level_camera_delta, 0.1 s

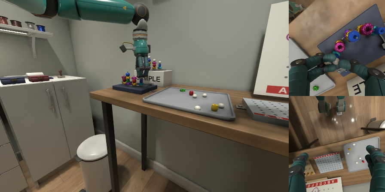R 169 -128 132, 0 100 0, -70 0 71, 126, tips 0 -75 146, 12 74 147, -12 74 147. L -14 55 475, 2 100 2, -31 -1 95, 3, tips 0 11 129, 12 -9 131, -12 -8 130. Base. Camera 917, 0 28 96, 100 0 0

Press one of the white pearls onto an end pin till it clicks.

R500500501 L500511500500500500497t500498499i500503499m500500500 B500500500
